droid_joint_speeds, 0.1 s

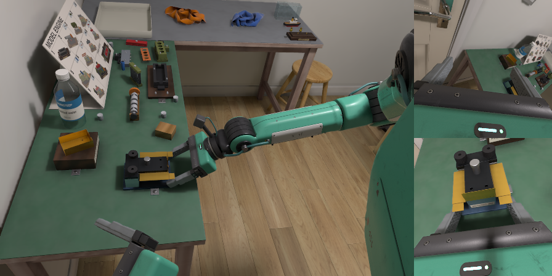R joints -24 48 -8 113 -143 22 3, 473 -358 749, 76 30 -57, 37 -93 0, 86. L joints 7 14 -44 139 -16 -75 -130, 470 28 984, 86 -31 -40, -17 -92 35, 110. Torso joints 656. Base. Camera 318 155 1379, 10 -72 -69, -97 -23 10

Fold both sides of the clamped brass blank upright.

[0.07, -0.01, 0.02, 0.06, 0.01, 0.13, 0.02, 0.22, 0.01, 0.01, 0.01, 0.01, 0.02, -0.01, 0.00, 0.00, -0.004, 0.000, 0.000, 0.00]
